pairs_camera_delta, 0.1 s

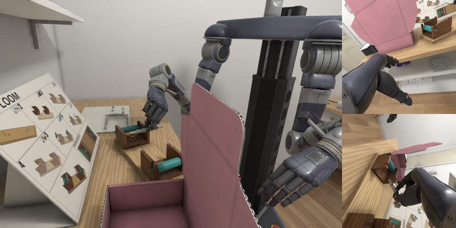R -76 44 675, -48 86 -13, 47 13 -87, 1, tips 15 36 125, 16 59 125, 7 45 64, -10 42 56, -22 41 52. L 262 188 510, -37 83 41, 82 8 57, 96, tips 15 12 123, 21 -106 124, 4 -106 125, -13 -107 122, -28 -104 102. Base. Camera 391, 3 -94 -34

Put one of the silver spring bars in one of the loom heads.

R: position x=+27 y=+24 z=-40 rotation rx=-1.8 ry=-2.1 rz=-1.6 grip=-1 thumb thumb_x=+1 thumb_y=+8 thumb_z=-2 index index_x=+1 index_y=-7 index_z=-2 middle middle_x=+0 middle_y=+0 middle_z=+0 ring ring_x=+0 ring_y=+0 ring_z=+0 little little_x=+0 little_y=+0 little_z=+0 | L: rotation rx=+0.1 ry=+0.0 rz=+0.0 | base forward=+0 left=+0 turn_left=+0.0
